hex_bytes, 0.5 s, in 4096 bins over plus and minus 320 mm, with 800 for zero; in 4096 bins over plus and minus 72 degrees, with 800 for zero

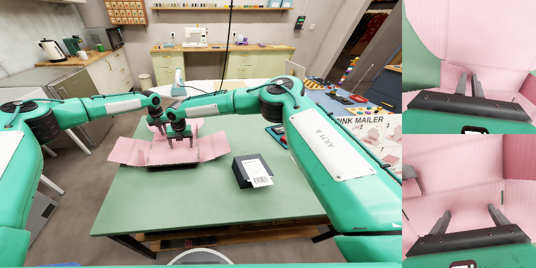R -101 507 480, 0 100 0, 100 0 8, 90. L -206 498 574, 13 99 1, 99 -13 10, 13. Base. Head -1 41. Camera 522, 0 66 75, 100 0 0

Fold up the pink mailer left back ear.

8007FE8008008008002E77E47EE6C5800800800E26800800800800800
